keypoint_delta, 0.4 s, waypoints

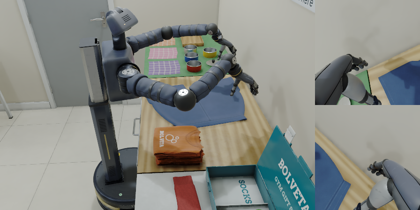R 401 741 1204, -1 100 0, 98 1 18, 96, tips 15 -10 124, 21 103 125, 4 103 125, -13 103 122, -28 102 103. L 413 744 1657, 0 100 0, -98 0 -18, 92, tips 15 5 125, 21 -101 126, 4 -103 125, -12 -103 122, -28 -102 103. Base. Camera 1052, -3 55 83, 100 5 0

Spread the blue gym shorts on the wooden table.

R501542505516500503484500497t500511502i500493501m500496500r500493500l500495503 L507541502512500502487500497t500493500i500506500m500505500r500507500l500506503 B500500500
